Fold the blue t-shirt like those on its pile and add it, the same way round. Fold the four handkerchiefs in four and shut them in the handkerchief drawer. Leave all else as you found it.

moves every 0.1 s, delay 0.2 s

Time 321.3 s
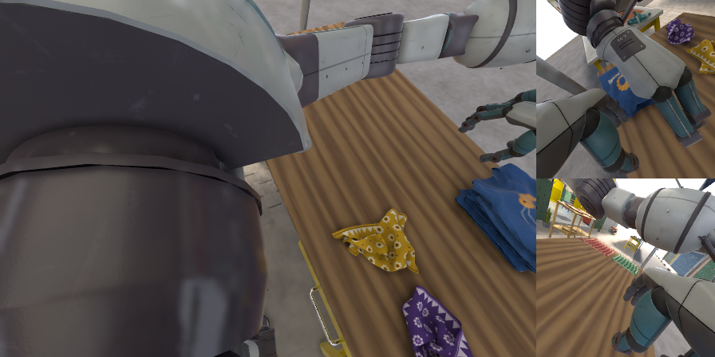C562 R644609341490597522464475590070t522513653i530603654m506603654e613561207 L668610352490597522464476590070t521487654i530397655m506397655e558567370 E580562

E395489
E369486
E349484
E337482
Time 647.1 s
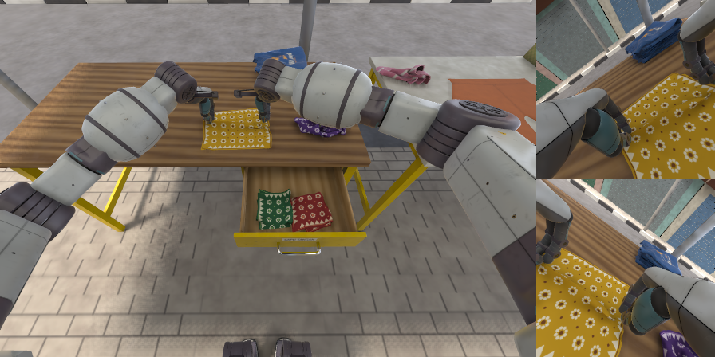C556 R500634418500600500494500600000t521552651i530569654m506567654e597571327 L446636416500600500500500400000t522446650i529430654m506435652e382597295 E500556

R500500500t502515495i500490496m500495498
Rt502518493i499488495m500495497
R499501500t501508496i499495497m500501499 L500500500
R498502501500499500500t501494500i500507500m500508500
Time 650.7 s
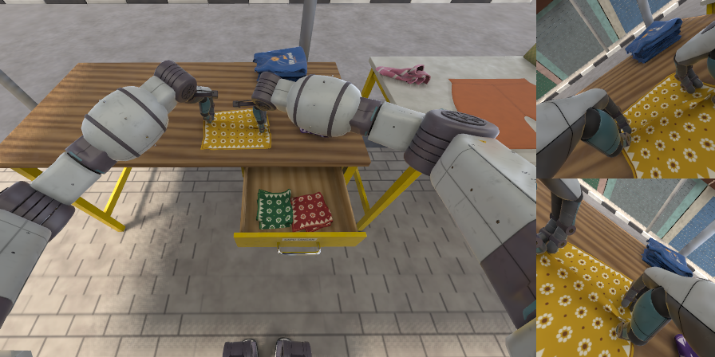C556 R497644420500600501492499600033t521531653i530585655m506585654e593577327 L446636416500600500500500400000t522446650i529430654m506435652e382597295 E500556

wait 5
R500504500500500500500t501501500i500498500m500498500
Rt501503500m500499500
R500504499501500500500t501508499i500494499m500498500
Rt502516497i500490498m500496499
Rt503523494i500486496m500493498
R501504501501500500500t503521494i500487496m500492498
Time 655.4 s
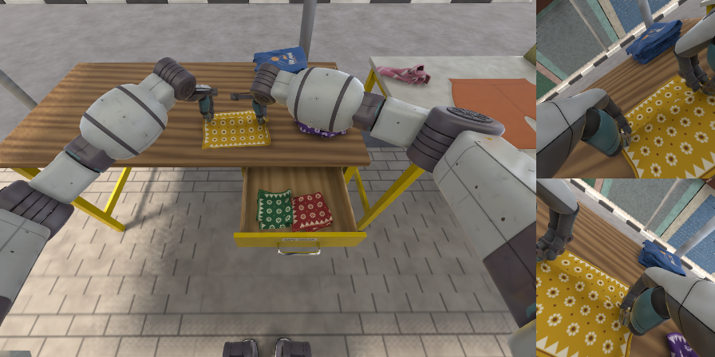C556 R497637419500600500494500600000t523552651i530570654m506568653e594574327 L446634416500600500500500400000t522446650i529430654m506435652e382596295 E500556

R500479500 L500484500
R500478500 L500483500
R500477498 L500481498
R500477496t501521491 L500479496
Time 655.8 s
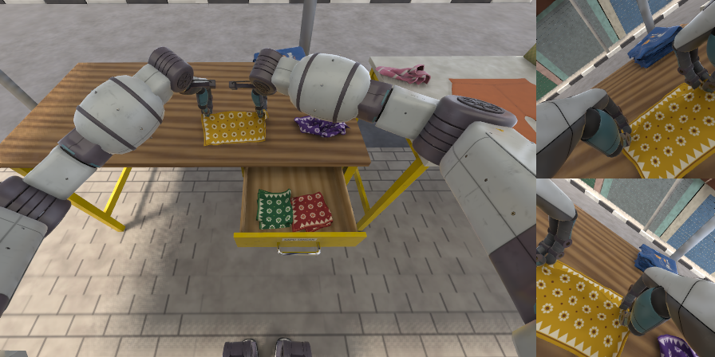C556 R497627419500600500494500600000t524551651i531570655m506567653e595570328 L446627416500600500500500400000t522446650i529430654m506435652e381594297 E500556

R500477496e503487503 L500477495
R500477495e503486503 L500477494
R500479490 L500480490
R501483484 L501483484
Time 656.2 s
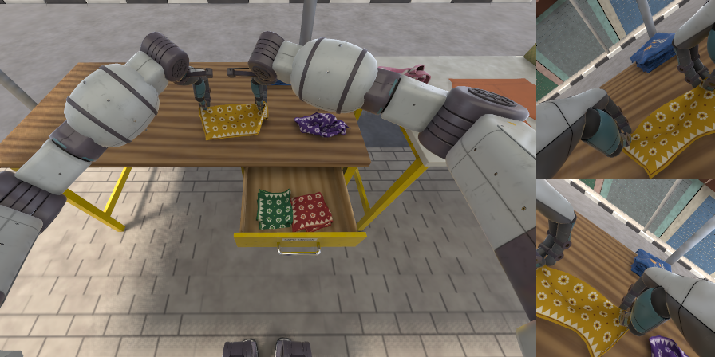C556 R497618418500600500494500600000t524551651i531570655m506567653e597565329 L446619415500600500500500400000t522446650i529430654m506435652e380591298 E500556

R501486481 L501486481
R501486482 L501486482
R500491488 L500491489e493495496
L500497496
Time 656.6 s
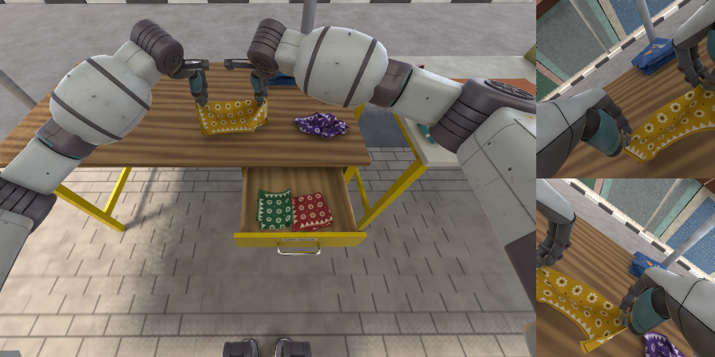C556 R497610412500600500494500600000t524551651i531570655m506567653e600562329 L446611409500600500500500400000t522446650i529430654m506435652e377590296 E500556

hold
hold
hold
hold
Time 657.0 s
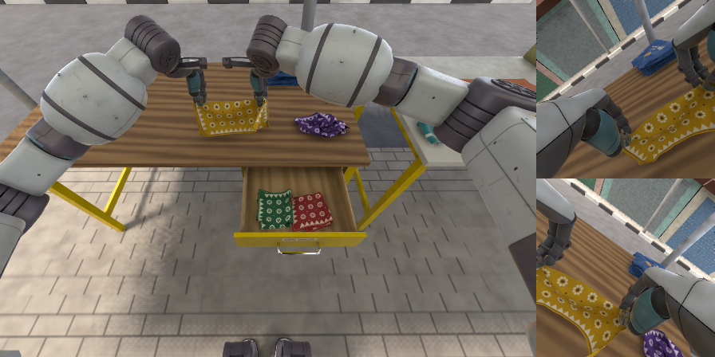C556 R497608409500600500494500600000t524551651i531570655m506567653e601562328 L447609406500600500500500400000t522446650i529430654m506435652e375588295 E500556

L501499499
R500499500
hold
hold
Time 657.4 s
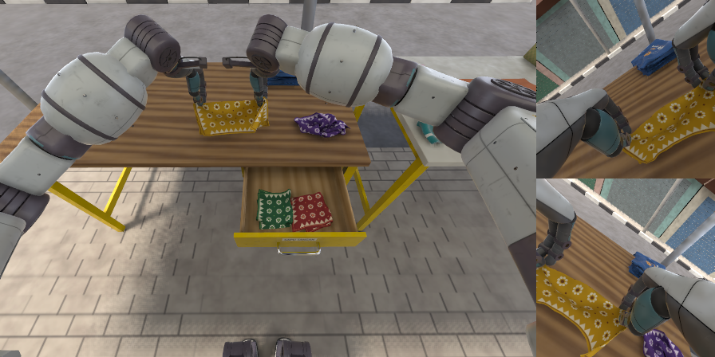C556 R497608409500600500494500600000t524551651i531570655m506567653e601562329 L447609406500600500500500400000t522446650i529430654m506435652e375588296 E500556

hold
hold
hold
hold
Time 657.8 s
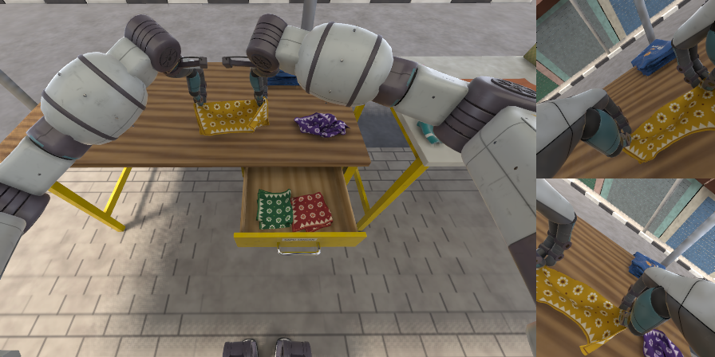C556 R497608409500600500494500600000t524551651i531570655m506567653e601562328 L447609406500600500500500400000t522446650i529430654m506435652e375588295 E500556

hold
hold
hold
hold
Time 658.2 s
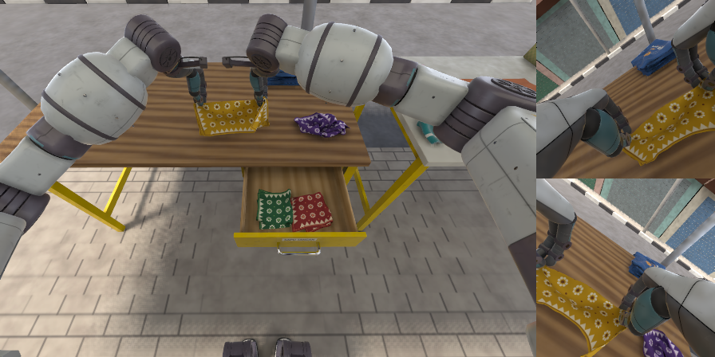C556 R497608409500600500494500600000t524551651i531570655m506567653e601562328 L447609406500600500500500400000t522446650i529430654m506435652e375588295 E500556

hold
hold
hold
hold
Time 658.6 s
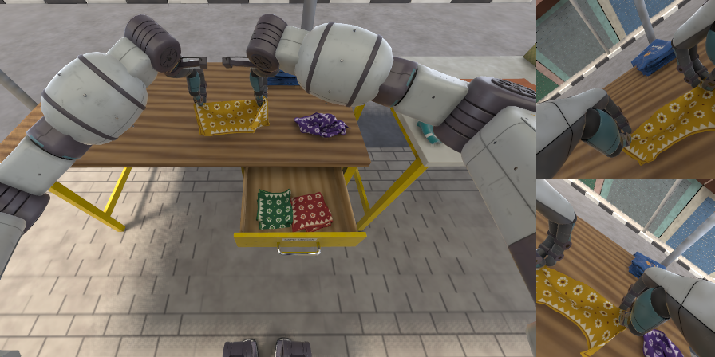C556 R497608409500600500494500600000t524551651i531570655m506567653e601562328 L447609406500600500500500400000t522446650i529430654m506435652e375588296 E500556

hold
hold
hold
hold
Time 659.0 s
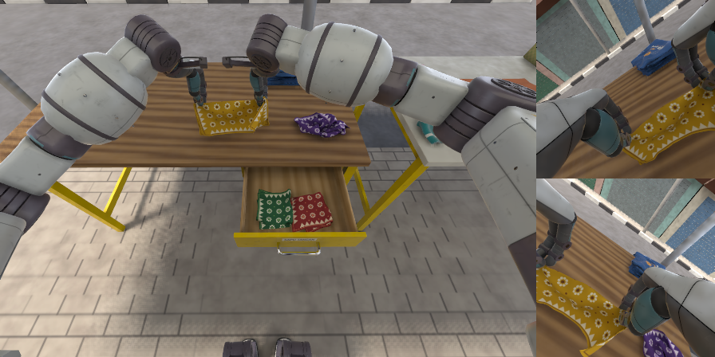C556 R497608409500600500494500600000t524551651i531570655m506567653e601562328 L447609406500600500500500400000t522446650i529430654m506435652e375588296 E500556

hold
hold
hold
hold
R501500485500499500500 L500500487501501500500
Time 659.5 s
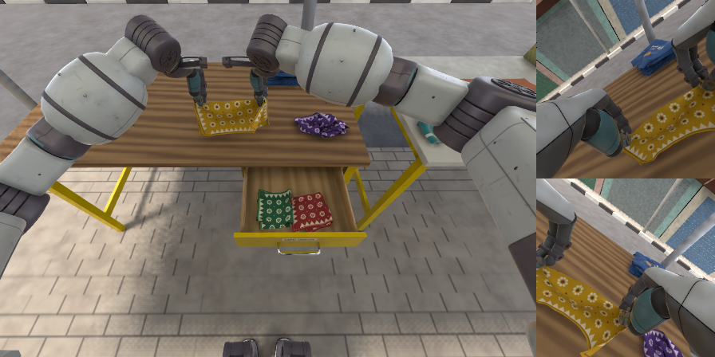C556 R497608409500600500494500600000t524551651i531570655m506567653e601562328 L447609406500600500500500400000t522446650i529430654m506435652e375588296 E500556

R502500470500498500500e514500494 L501501473
R502499462500498500500e516500493 L501501465500502500500
R501498462500497500500e515501493 L502500466500503499500
R502501463499497500500e514503492 L501501467500503499500
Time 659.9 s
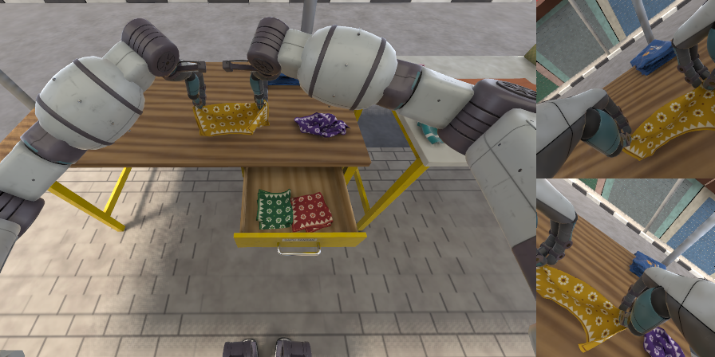C556 R498608403500600500493500600000t524551651i531570655m506567653e604562326 L447609401500600500499500400000t522446650i529430654m506435652e373589291 E500556

R501503465499497499500e513503493 L502503468499503500500
R501503466499497499500e511502494 L501503469
R500505466499497499500e510503494 L501505468
R500504468500497498500 L500504468
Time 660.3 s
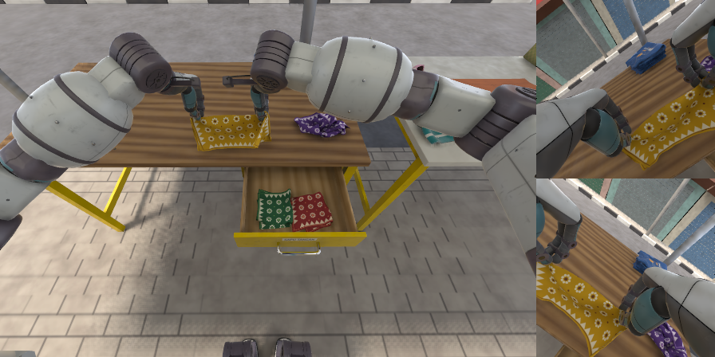C556 R499608388500600501489499599000t524551651i531570655m506567653e611563324 L448609387500600501495501400000t522446650i529430654m506435652e366589284 E500556

R500504468500497498500 L500504468
R500505468499497498500 L500506468
R500505470499497498500e505502497 L501506470
R500510477499497498500e504502497 L501510478
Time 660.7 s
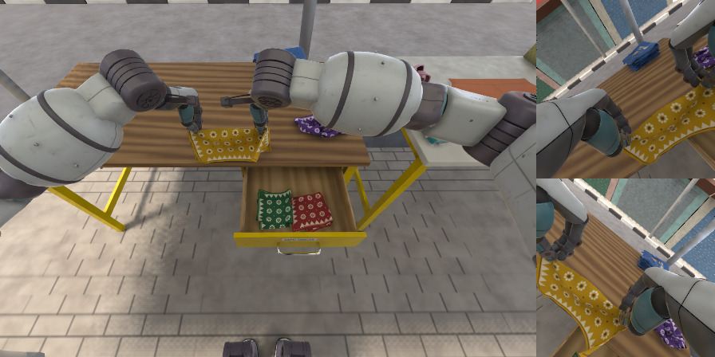C556 R499610374502600501485499599000t524551651i531570655m506567653e614564321 L448611374500600501495501400000t522446650i529430654m506435652e360589276 E500556

R500514486 L500513487
R499517491499498499500 L500516492
R499517492 L500517492
R500516492500498499500 L500517491
